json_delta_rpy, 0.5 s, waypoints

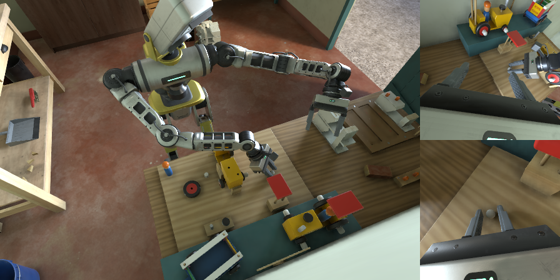R 514 257 37, 43 44 -79, 72 -69 0, 33. L 493 436 217, 62 -48 -62, -61 -79 0, 90. Base. Camera 809 -86 918, -52 15 -84, 34 94 -5

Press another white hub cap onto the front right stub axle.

{"right": {"position": {"x": 0.0, "y": -0.4, "z": -1.3}, "rotation": {"roll": 0.0, "pitch": 0.0, "yaw": -0.1}, "grip": 0.08}, "left": {"position": {"x": 0.0, "y": 0.1, "z": 0.0}}}
